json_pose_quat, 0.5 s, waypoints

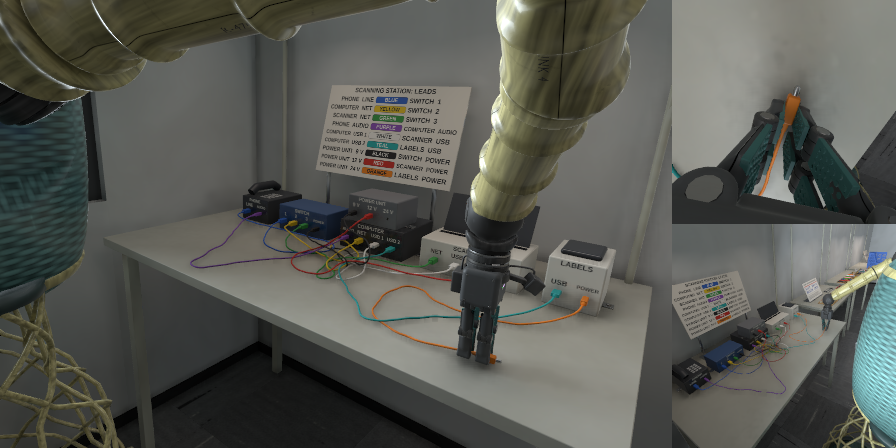R 572 -576 806, 1 0 -100, -98 -17 -1, 11. Base. Camera -68 -806 1188, 73 62 -27, 66 -75 4
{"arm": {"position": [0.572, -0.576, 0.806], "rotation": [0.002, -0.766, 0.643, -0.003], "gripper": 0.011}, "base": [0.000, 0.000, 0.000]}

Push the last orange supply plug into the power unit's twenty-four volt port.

{"arm": {"position": [0.580, -0.562, 0.909], "rotation": [0.002, -0.765, 0.644, -0.003], "gripper": 0.001}}
